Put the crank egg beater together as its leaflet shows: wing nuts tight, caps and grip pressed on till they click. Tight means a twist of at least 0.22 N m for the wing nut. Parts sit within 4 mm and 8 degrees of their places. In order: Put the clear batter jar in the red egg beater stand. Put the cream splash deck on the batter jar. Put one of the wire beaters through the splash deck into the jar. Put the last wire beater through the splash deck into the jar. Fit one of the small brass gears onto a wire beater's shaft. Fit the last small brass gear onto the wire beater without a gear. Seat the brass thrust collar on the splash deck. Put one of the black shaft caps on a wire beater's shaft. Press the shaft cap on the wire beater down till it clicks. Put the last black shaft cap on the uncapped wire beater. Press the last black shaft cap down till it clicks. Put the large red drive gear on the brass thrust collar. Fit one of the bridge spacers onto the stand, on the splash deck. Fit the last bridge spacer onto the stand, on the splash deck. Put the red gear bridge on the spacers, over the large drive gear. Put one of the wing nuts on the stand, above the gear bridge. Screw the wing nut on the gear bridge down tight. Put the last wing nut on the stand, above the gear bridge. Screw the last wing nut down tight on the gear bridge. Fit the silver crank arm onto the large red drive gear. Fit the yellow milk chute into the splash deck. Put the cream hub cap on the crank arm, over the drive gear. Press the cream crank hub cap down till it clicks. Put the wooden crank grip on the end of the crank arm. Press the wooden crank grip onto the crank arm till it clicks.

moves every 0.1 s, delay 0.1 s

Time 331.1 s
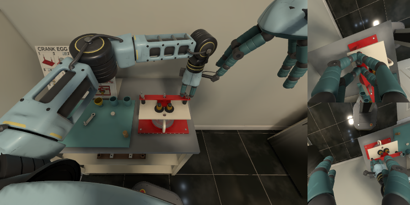C551 R554541305500600500405500530111t519434631i519566631m481566631r481434631e593497240 L537598342501600500463500407000t520502630i519492632m481499630r481509632e463542318

hold
L499501499
hold
L499501499500498500500
L499500499500479500500
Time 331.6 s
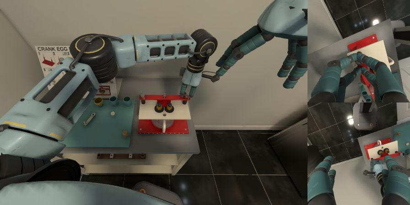C551 R554540305500600500405500530111t519434631i519566631m481566631r481434631e593497240 L537598342501600500461500408000t520502630i519492632m481500629r481510632e463542318

L499497499500460500500
L499488499500454500500e502490498
L499479499500460500500r500480490e502486497
L499480498500474500500i500518491
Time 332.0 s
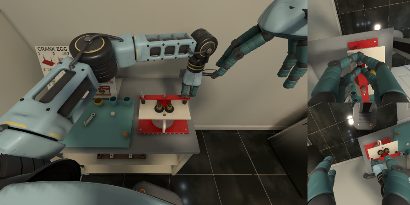C552 R554541305500600500405500530111t519434631i519566631m481566631r481434631e593497239 L537598341501600500490500400000t518503630i519492632m481499630r481509632e463541317

L499487498500486500500
hold
hold
hold
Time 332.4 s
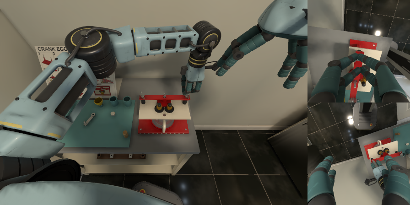C551 R554540305500600500405500530111t519434631i519566631m481566631r481434631e593497240 L537593341501600500512500401000t518503630i519493632m481499630r481509632e463538317

Lt500493497i500514494m500510495r500484493
Lt500497499i500508497m500503498r500491496
Lt500507502i500498500m500494502r500500499
Lt500521505i500477505m500474506r500522504
